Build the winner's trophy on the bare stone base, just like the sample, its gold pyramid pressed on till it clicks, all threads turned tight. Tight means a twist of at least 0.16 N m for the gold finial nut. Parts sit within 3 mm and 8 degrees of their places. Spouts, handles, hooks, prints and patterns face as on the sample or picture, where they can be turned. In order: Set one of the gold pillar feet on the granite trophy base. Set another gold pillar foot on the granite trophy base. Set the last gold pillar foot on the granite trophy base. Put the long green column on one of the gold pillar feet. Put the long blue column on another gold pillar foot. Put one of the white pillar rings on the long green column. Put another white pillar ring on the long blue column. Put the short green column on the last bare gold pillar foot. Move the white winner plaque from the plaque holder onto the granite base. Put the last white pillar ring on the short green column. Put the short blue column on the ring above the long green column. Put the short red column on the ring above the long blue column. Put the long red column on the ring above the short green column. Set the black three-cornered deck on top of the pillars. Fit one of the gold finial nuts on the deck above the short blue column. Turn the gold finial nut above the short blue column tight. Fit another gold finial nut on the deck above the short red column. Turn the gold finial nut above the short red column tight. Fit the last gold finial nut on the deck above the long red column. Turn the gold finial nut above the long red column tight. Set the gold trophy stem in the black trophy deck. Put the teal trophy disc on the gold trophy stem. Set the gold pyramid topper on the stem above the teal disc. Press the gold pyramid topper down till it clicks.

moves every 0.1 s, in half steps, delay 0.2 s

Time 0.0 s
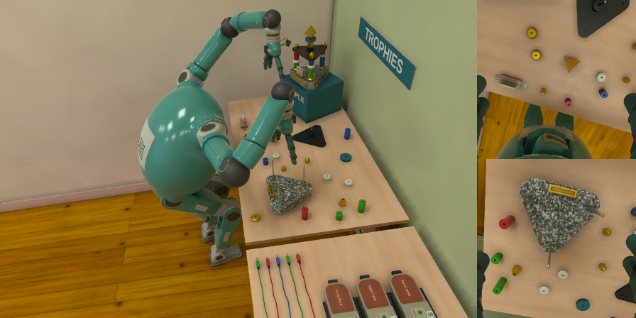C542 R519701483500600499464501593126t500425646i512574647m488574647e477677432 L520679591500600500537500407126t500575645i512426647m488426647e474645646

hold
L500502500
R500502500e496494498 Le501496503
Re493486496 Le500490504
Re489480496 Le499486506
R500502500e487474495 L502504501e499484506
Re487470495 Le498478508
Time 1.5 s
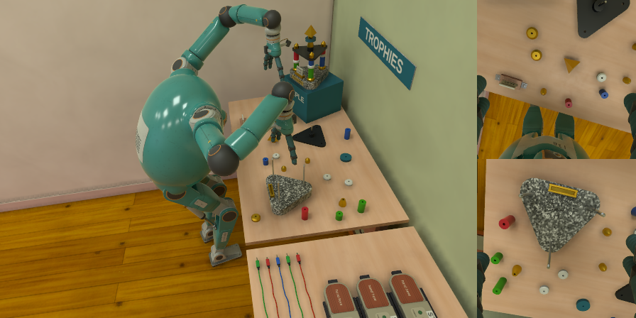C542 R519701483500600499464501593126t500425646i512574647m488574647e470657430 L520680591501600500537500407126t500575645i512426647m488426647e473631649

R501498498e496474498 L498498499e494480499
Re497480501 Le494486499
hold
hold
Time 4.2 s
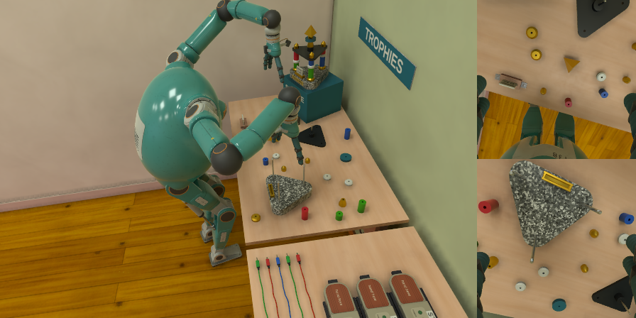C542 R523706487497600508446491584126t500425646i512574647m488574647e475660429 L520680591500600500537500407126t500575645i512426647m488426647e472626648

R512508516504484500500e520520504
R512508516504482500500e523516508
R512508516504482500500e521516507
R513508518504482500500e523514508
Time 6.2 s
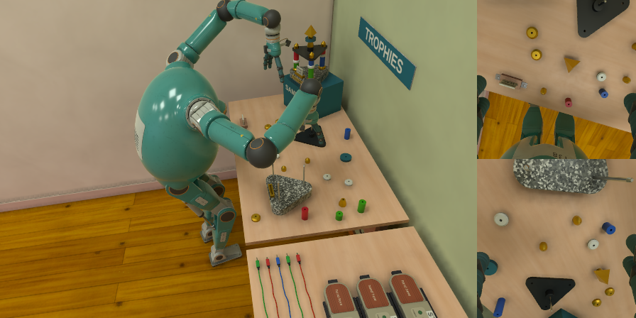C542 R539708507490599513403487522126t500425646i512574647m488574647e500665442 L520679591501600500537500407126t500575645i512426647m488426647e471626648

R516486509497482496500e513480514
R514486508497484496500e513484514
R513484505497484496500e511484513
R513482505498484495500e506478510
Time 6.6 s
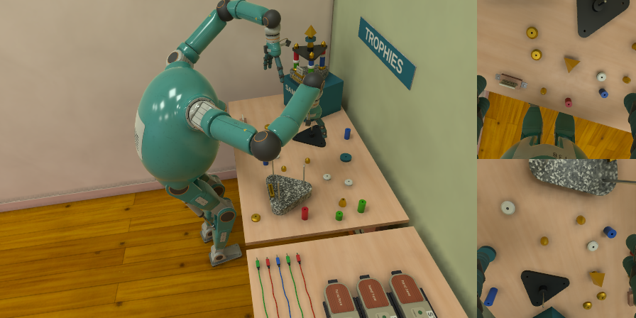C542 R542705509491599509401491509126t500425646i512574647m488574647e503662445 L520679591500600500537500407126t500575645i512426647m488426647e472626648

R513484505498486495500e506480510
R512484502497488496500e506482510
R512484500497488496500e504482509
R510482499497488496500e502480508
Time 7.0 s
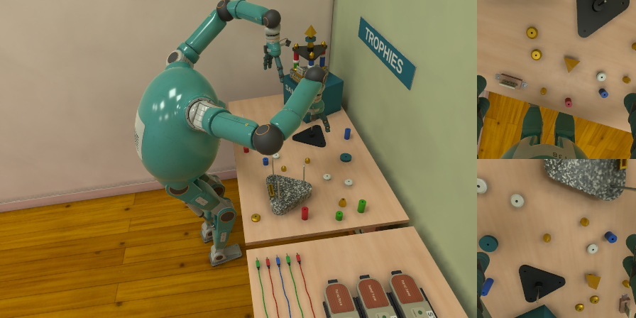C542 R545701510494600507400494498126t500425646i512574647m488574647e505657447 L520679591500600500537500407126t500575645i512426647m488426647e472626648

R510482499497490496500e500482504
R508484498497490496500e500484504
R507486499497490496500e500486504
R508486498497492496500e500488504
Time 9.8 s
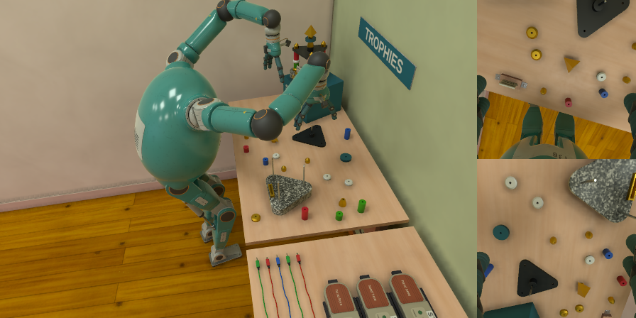C542 R551690507500600500403500476126t500425646i512574647m488574647e505648450 L520679591500600500537500407126t500575645i512426647m488426647e471626648

L500536512500496500500t500488500i500512500m500512500
L502556517500494500500t500489500i500511500m500511500
L504572523500490500500t500492500i500511500m500511500
L503586527500488500500t500493500i500511500m500511500
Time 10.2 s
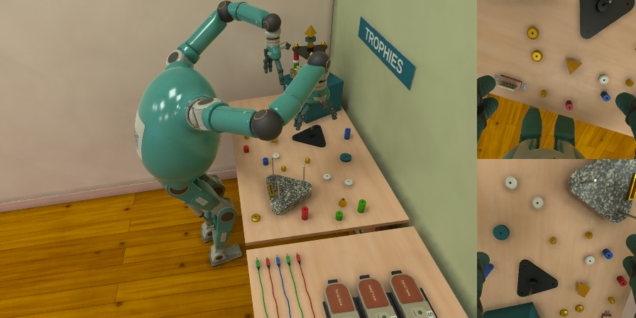C542 R551690507500600500403500476126t500425646i512574647m488574647e505648450 L520687594500600500540500408109t500564646i512438647m488438647e472629651

L505592528500488500500t500494500i500511500m500511500
L505594528500488500500t500494500i500511500m500511500e505536523
L505594528500488500500t500494500i500511496m500511496e506532519
L505594528500490500500t500493500i500511492m500511492
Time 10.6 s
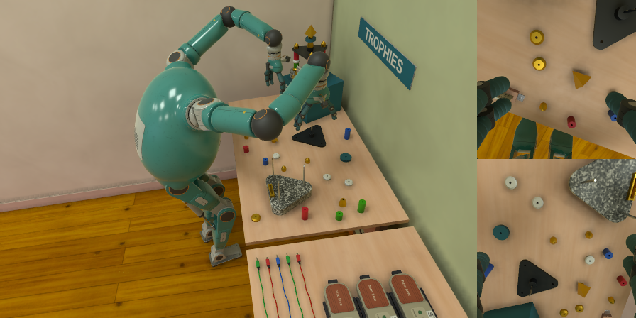C542 R551690507500600500403500476126t500425646i512574647m488574647e505648450 L522707600500600500548500412088t500556646i512451647m488451647e474637656

L503594527500490500500t500492500i500509490m500509490
L502594529500488500500t500491496
L504594530500488500500t500491493i500503494m500503494
L505594528498488499500t500491490
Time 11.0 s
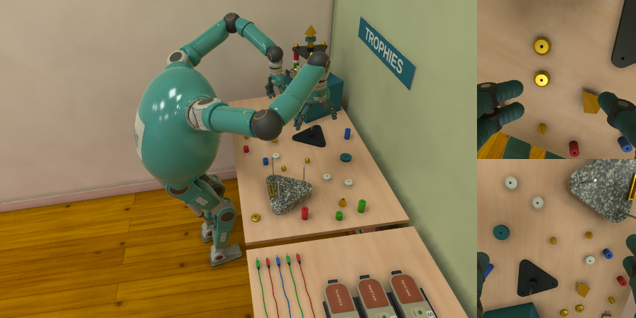C542 R551690507500600500403500476126t500425646i512574647m488574647e505648450 L523728606500600500556500417065t500546645i512464637m488464637e476647660

L503592527501488498500t500495493i500501498m500501498
L504586525501490498500t500496494e507540504
L505576521500490500500t500498499i500501500m500501500
L502558517500492500500t500497502i500504499m500504499
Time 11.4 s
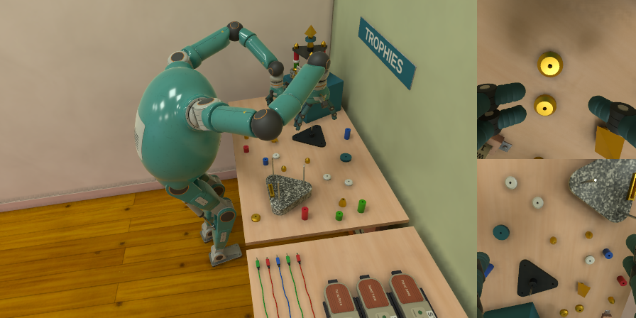C542 R551690507500600500403500476126t500425646i512574647m488574647e505648450 L524748612500600500562500422054t500537635i512465634m488465634e478658662

L502540513500496500500t500500499i500499500m500499500
L502520505i500499500m500499500
hold
hold
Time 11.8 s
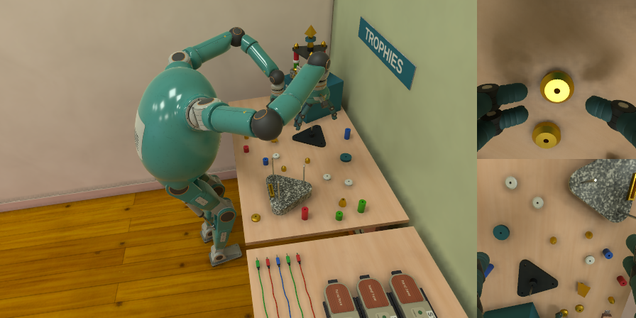C542 R551690507500600500403500476126t500425646i512574647m488574647e505648450 L524757615500600500566500424052t500535634i512466634m488466634e479664662

L500516500t500497497i500504497m500504497
L502534501499498497500t500495496i500505497m500505497
L500540500
L500532500500500500500i500503499m500503499
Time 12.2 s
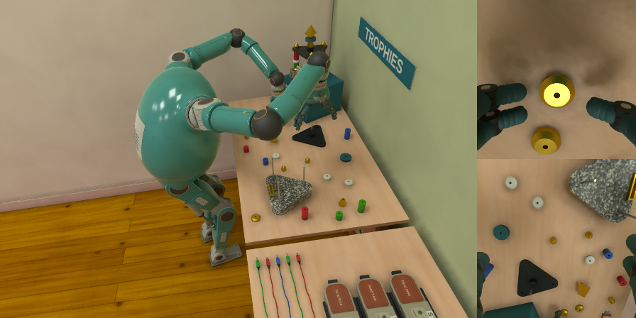C542 R551690507500600500403500476126t500425646i512574647m488574647e505648450 L524761615500600500566500425047t500533631i512469632m488469632e479666661

L500520500t500498500i500505500m500505500
Li500505500m500505500
Lt500493500i500505500m500505500
Lt500494500i500505500m500505500
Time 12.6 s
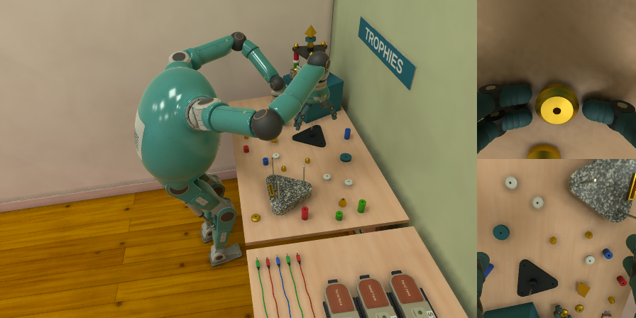C542 R551690507500600500403500476126t500425646i512574647m488574647e505647450 L525765615500600500566500425040t500530630i512474630m488474630e480669661

R502500501 Li500505500m500505500
Lt500502500
Lt500500499i500501500m500501500
Lt500496498i500502499m500503499
Lt500492497i500504498m500505498
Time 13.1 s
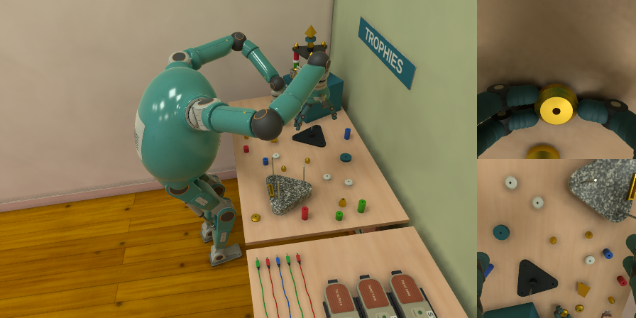C542 R551690507500600500403500476126t500425646i512574647m488574647e505648450 L525765615500600500566500425031t500527629i512478630m488478630e480669661

Lt500492497i500505498
Lt500491497i500507498m500507498
hold
Lm500508498
Li500508498
hold
L500500500
L500484500
L500462500
L497434505500496500500
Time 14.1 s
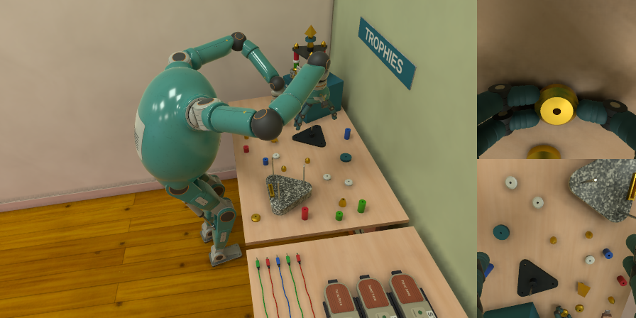C542 R551690507500600500403500476126t500425646i512574647m488574647e505648450 L524765615500600500566500425029t500525629i512478630m488478630e480668661

L493414512500494500500
L489404519500494500500e472436521
L484402525500494500500e463432525
L481400531500494500500
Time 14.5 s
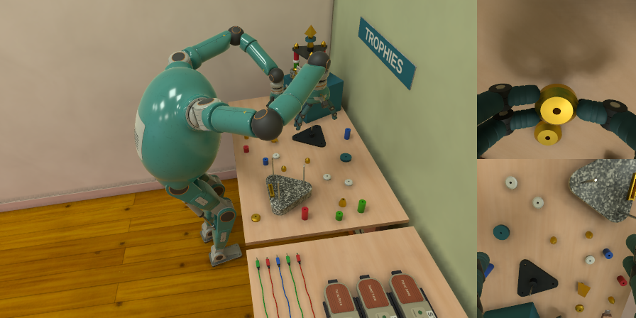C542 R551690507500600500403500476126t500425646i512574647m488574647e505648450 L524750617501600500568499427029t500525629i512478631m488478631e475657665

L482402533502494501500
L483410532501494503500
L483418527499494502500
L487436520
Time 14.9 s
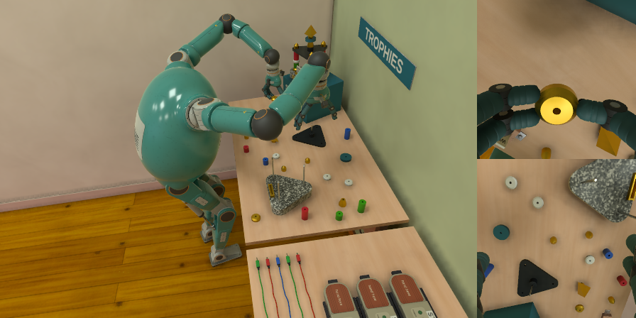C542 R551690507500600500403500476126t500425646i512574647m488574647e505647450 L520728623501600500571500430029t500525629i512478631m488478631e466645671

L491456516500498500500
L498478508
L499494502
hold
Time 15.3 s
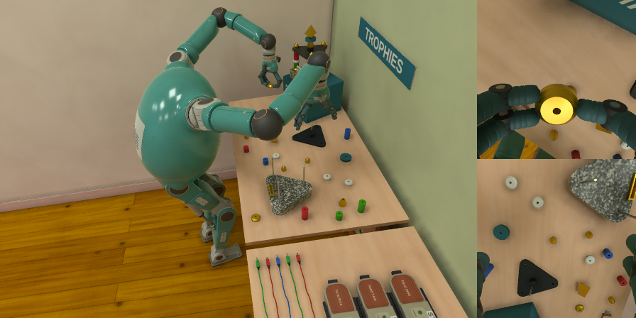C542 R551690507500600500403500476126t500425646i512574647m488574647e505647450 L517715628501600500573499432029t500525629i512478631m488478631e460641674

hold
hold
B499498498
B496494495
B494490491
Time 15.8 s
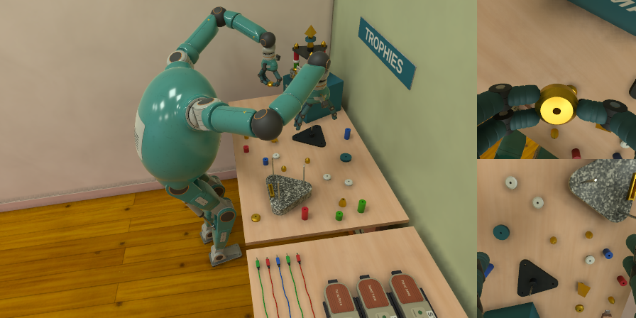C542 R551690507500600500403500476126t500425646i512574647m488574647e504647450 L517715627501600500573499432029t500525629i512478631m488478631e460641674

B491486487
B489482484
B487479481
B485476478
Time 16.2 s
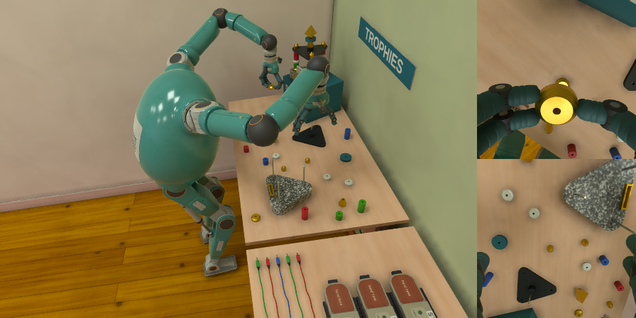C542 R548690495500600500402500480126t500425646i512574647m488574647e499647440 L518715617501600500570499429029t500525629i512478631m488478631e463641665

B482472475
B480469473
B480468472
B479467470
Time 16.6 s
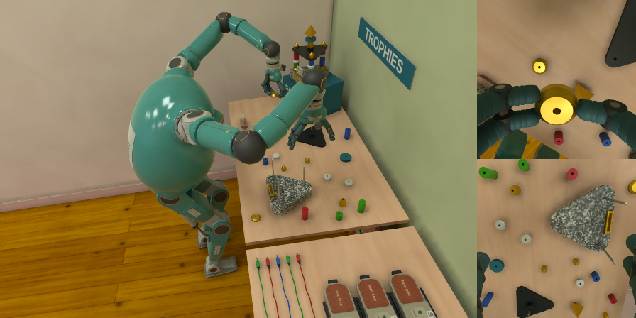C542 R540690471500600500401500487126t500425646i512574647m488574647e487647420 L519715595501600500565499424029t500525629i512478631m488478631e468641648

B477465468
B476464467
Lt500492498i500508496m500508496 B476463466
B476463466
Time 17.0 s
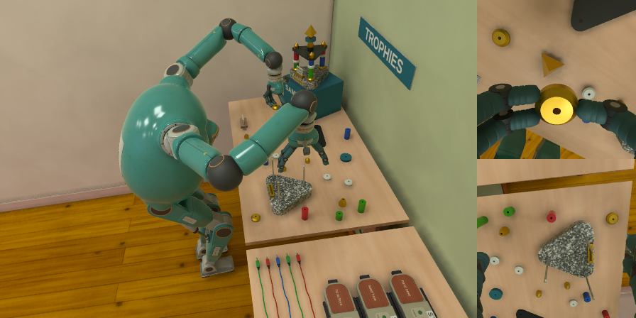C542 R527690442500600500400500497126t500425646i512574647m488574647e470648396 L519715567501600500557499418029t500525629i512478631m488478631e473641624

B477464467
B477464468
B478466469
B479468471
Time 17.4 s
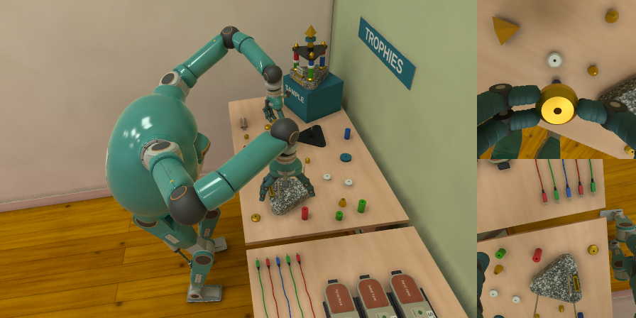C542 R510690412500600500400500507126t500425646i512574647m488574647e448648372 L515715538501600500549499413030t500525630i512479630m488479630e475641599

B480469472
B482472474
B484475477
B486478480
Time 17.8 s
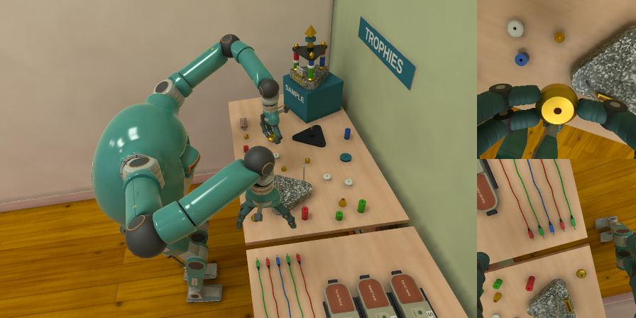C542 R494690388500600500401500516126t500425646i512574647m488574647e429648354 L509715513501600500541499409030t500525630i512479630m488479630e475641578

R501500503 B488481483
B491485487
B493489490
B496493493
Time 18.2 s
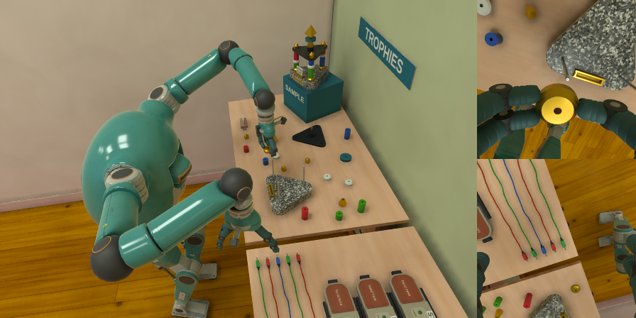C542 R482690375500600500402500521126t500425646i512574647m488574647e416648344 L505715498501600500536499407030t500525630i512479630m488479630e474641565

B498496497
hold
hold
hold
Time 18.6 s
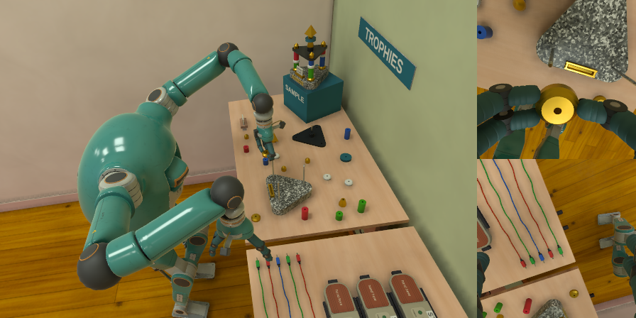C542 R480690372500600500402500522126t500425646i512574647m488574647e413648342 L504715495501600500535499406030t500525630i512479630m488479630e474641562

hold
hold
L498506508500498500500
L497512519500496500500
L497514521502496501500
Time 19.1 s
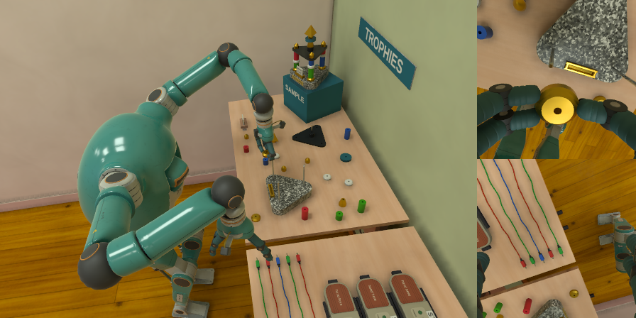C542 R480690372500600500402500522126t500425646i512574647m488574647e413648342 L503716495501600499535499406030t500525630i512479630m488479630e474641562

L498512517
L497508510500498500500
hold
hold
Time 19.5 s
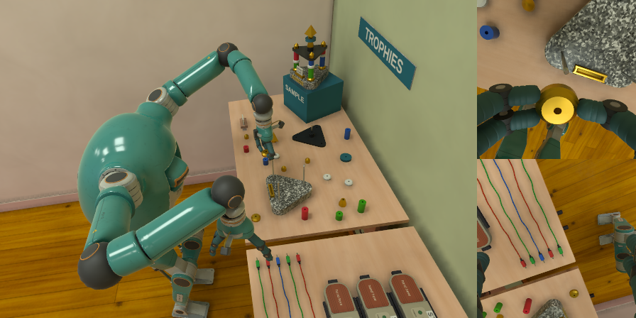C542 R480690372500600500402500522126t500425646i512574647m488574647e413648342 L503718499500600500537500407030t500525630i512479630m488479630e473642565

hold
L516504500
L530510498
L529516498
L522516498
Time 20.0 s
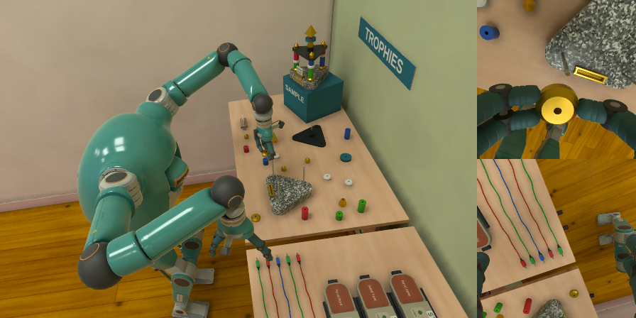C542 R480690372500600500402500522126t500425646i512574647m488574647e413648342 L505719499500600500538500407030t500525630i512479630m488479630e474643564

L512514500
L502514501
L500512500
L500510500
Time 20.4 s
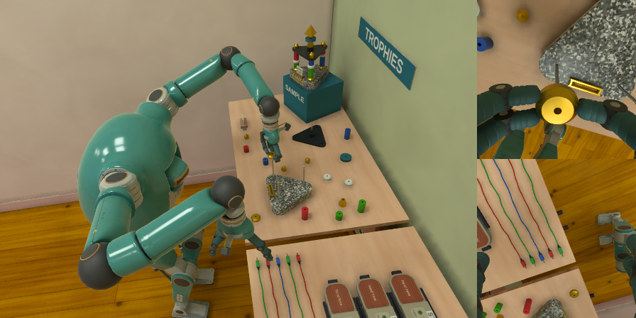C542 R480690372500600500402500522126t500425646i512574647m488574647e413648342 L509722499500600500538500407030t500525630i512479630m488479630e475645563

L500510500
L500510500
hold
hold
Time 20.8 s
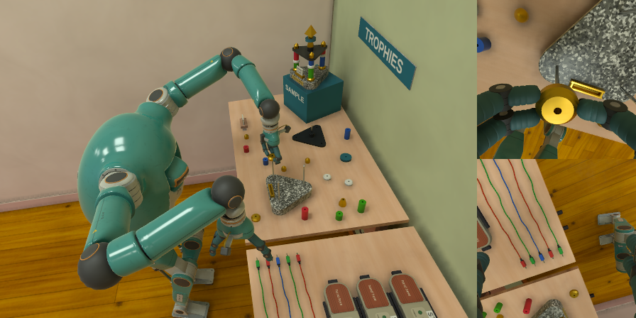C542 R480690372500600500402500522126t500425646i512574647m488574647e413648342 L509725499500600500538500407030t500525630i512479630m488479630e476646563

hold
L500518500499500502500
L500534500499500506500
L500542500493500517500
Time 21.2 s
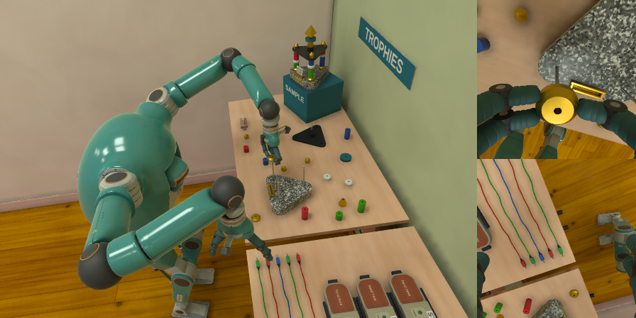C542 R480690372500600500402500522126t500425646i512574647m488574647e413647342 L509726499500600500538500407030t500525630i512479630m488479630e476647563

L500540500487500527500
L502538501485500531500
L502538501487500532500
L502540501487500532500
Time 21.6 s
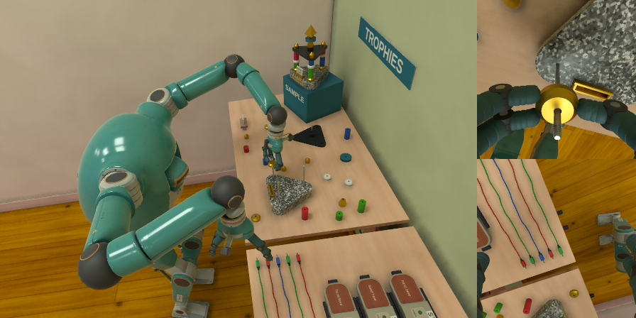C542 R480690372500600500402500522126t500425646i512574647m488574647e413648342 L509735499482598492538500407030t500525630i512479630m488479630e479656562

L500544500488500530500
L500556500491500520500e510544482
L500566500496500511500
L500556500
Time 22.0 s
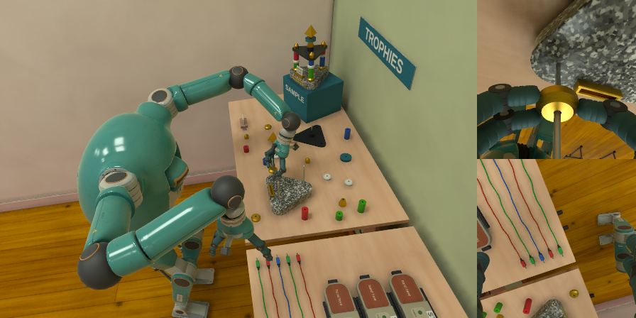C542 R480690372500600500402500522126t500425646i512574647m488574647e413647342 L508745499462591484538500407029t500525630i512478630m488479630e482667559

L499540502500500500500
L500520500
hold
hold
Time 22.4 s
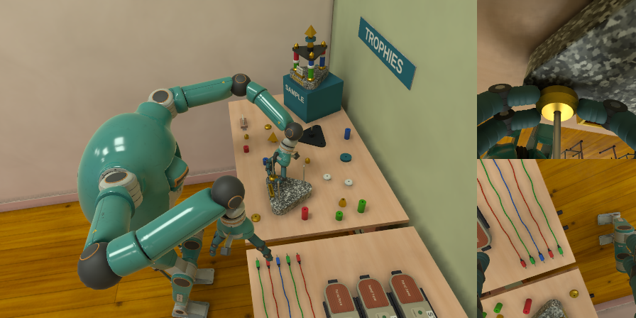C542 R480690372500600500402500522126t500425646i512574647m488574647e413647342 L508754499461591484538500407029t500525630i512478630m488479630e482672556

hold
Lt500495498i500504499m500504498
L500498500t500501500i500501500m500501500
Lt500502500i500499500m500498500
Lt500503500i500497500m500497500
L500496500t500504500i500496500m500495500
L500492500t500507500i500492500m500491500
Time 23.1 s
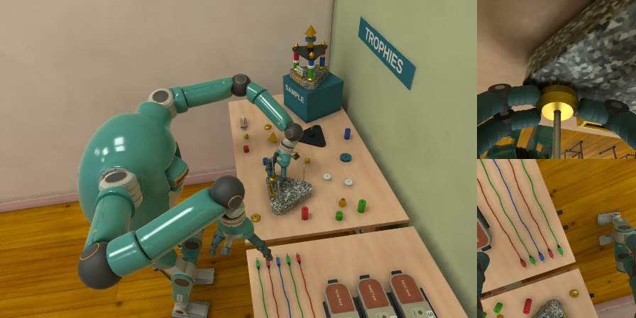C542 R480690372500600500402500522126t500425646i512574647m488574647e413647342 L508754499461591484538500407032t500527630i512478630m488478630e482672557

L500478500t500507503i500490504m500489504
L500458500
L500434500i500495503
L498416499501500498500
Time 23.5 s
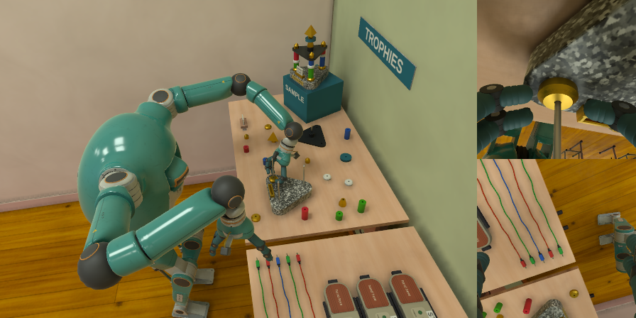C542 R480690372500600500402500522126t500425646i512574647m488574647e413647342 L508750499461591484538500407049t500535631i512469632m488468633e482669558

L497406494503498495500
L493398487505496491500
L489400478505496491500e486432501
L484402466505496491500
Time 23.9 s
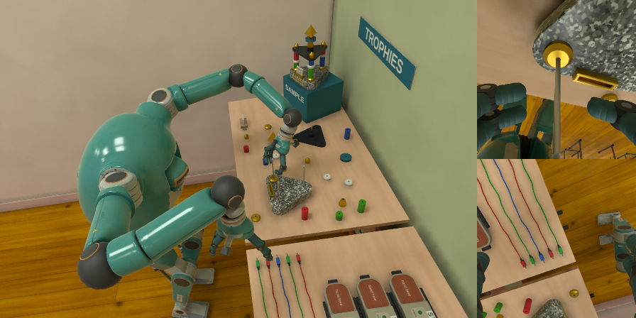C542 R480690372500600500402500522126t500425646i512574647m488574647e413647342 L508731498464592485539500408053t500536633i512466634m488466634e480658561

L479412452505496491500
L473418442505496491500
L465428431505496491500
L463442422505494491500
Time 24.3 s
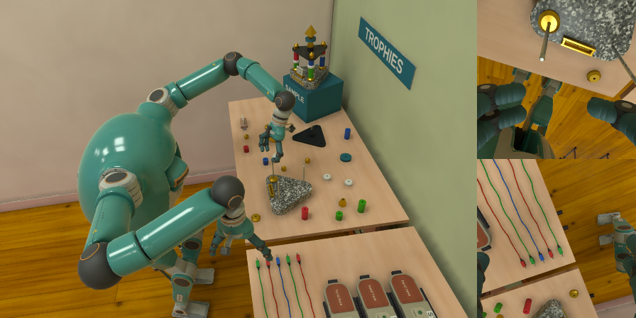C542 R480690372500600500402500522126t500425646i512574647m488574647e413648342 L504711490472595487542500409053t500536633i512466634m488466634e478645557

L459466416505496491500
L459490413503496490500e502474437
L463532427503496490500e506490444
L470570442505496491500e510508448
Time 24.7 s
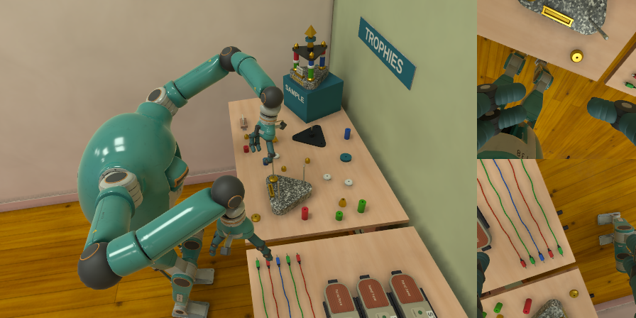C542 R480690372500600500402500522126t500425646i512574647m488574647e413647342 L495700472479597490545501411053t500536633i512466634m488466634e478638545

L480592462505496491500
L487598474503496490500
L492602486503496490500
L495604493505494491500
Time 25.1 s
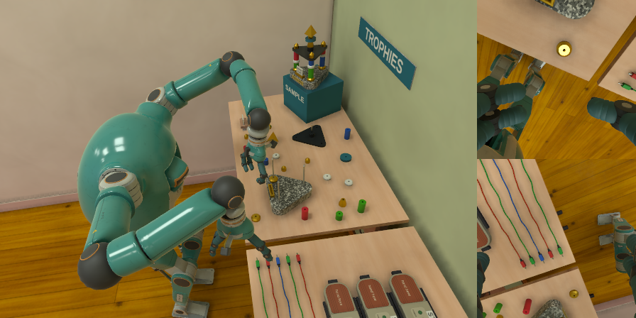C542 R480690372500600500402500522126t500425646i512574647m488574647e413648342 L489716461486599493548501412053t500536633i512466634m488466634e480642534

L496604495506494489500
L497602496506496489500e510538462
L498596499505496491500e507536463
L498586499504496493500
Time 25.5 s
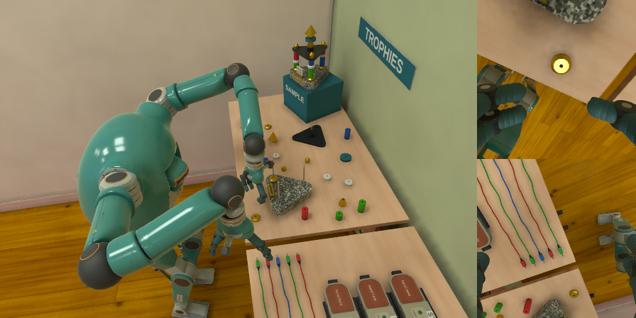C542 R480690372500600500402500522126t500425646i512574647m488574647e413648342 L488739459494600497551501414053t500536633i512466634m488466634e483651527

L497568501504498493500
L499546502503498495500
L500522500
hold
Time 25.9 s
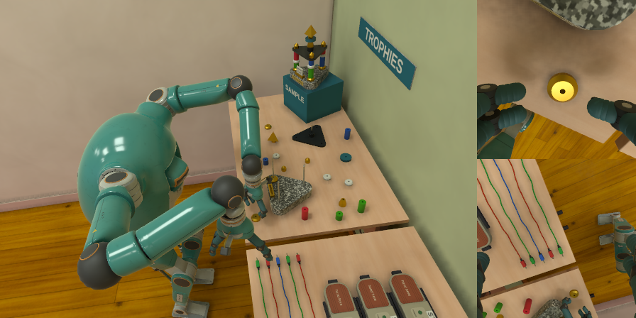C542 R480690372500600500402500522126t500425646i512574647m488574647e413647342 L488756459499600500553501415053t500536633i512466634m488466634e484658521

hold
L500500500
L501502498t500495497i500504497m500504496
L499516490t500494497i500505497
L498528483m500504497
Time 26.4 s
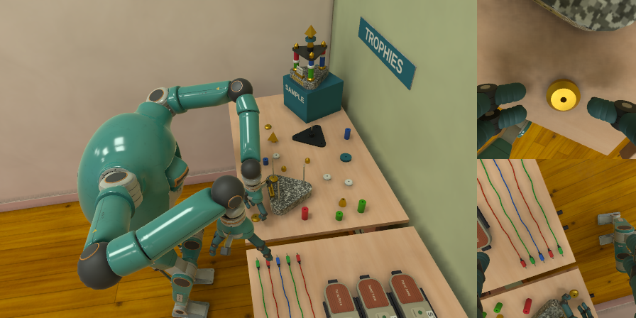C542 R480690372500600500402500522126t500425646i512574647m488574647e413647342 L488758459499600500554500416051t500535632i512467633m488467633e484658521

L498536487i500503499m500503499
L498534495i500506499m500505500
L498522499t500499500m500505500
Lt500493500i500505500m500505500
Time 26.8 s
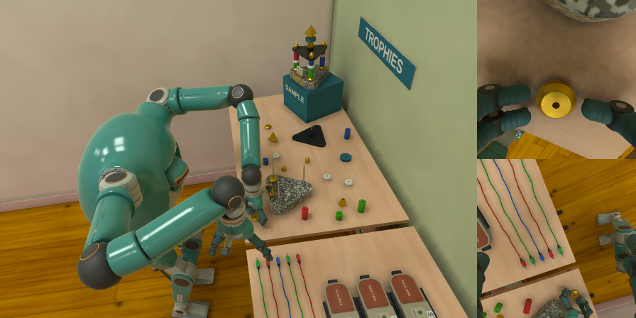C542 R480690372500600500402500522126t500425646i512574647m488574647e413647342 L488765457499600500554501416041t500530630i512472631m488472631e484664517

Lt500495500i500505500m500505500
Li500505500m500505500
Lt500503500i500499500m500505500
Lt500500499i500501500m500501500
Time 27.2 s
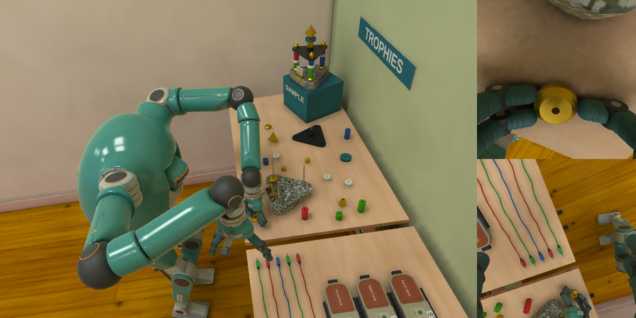C542 R480690372500600500402500522126t500425646i512574647m488574647e413647342 L488765456500600500554500416032t500526629i512477630m488477630e484664517

Lt500496498i500503499m500502499
Lt500491497i500506498m500504498
Li500506498m500505498
Lt500491497i500508498m500507498
hold
Lm500508498
